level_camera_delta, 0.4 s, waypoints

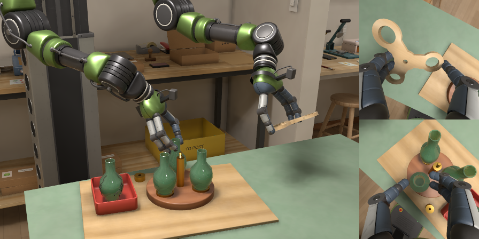R -11 440 990, 50 83 -24, -38 -4 -92, 42, tips 0 -30 145, 12 29 146, -12 29 146. L 271 387 1003, 35 87 -35, -72 0 -70, 94, tips 0 54 145, 12 -57 147, -12 -57 146. Base. Camera 561, 0 35 94, 100 -1 0

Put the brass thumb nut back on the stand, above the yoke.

R488480506500500500501t500499500i500501500m500501500 L500500500500500500485t500453491i500539497m500539496 B500500500
